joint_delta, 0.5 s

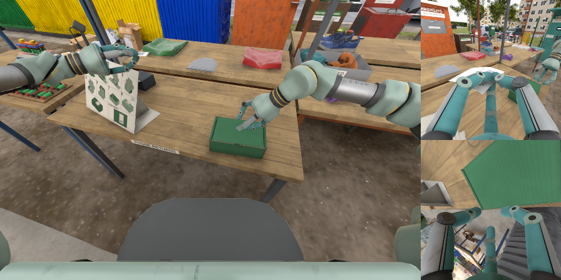R joints 92 48 -92 108 -102 67 16, 520 -125 974, 19 50 -84, -87 -31 -38, 42, tips 0 -29 146, 25 15 147, -25 14 147. L joints 108 55 -122 73 -141 -53 31, 664 263 1164, 53 -85 -4, -70 -46 55, 0, tips 0 8 146, 6 -3 146, -7 -4 147. Torso joints 348. Base. Head 0 50. Camera 102 -2 1378, 64 0 -77, 0 -100 0

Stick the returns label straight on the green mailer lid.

R500498500499499500501501t500500500i500500500m500500500 L499500500497501497501500t500491495i489505493m513508492 B491474510 E500500
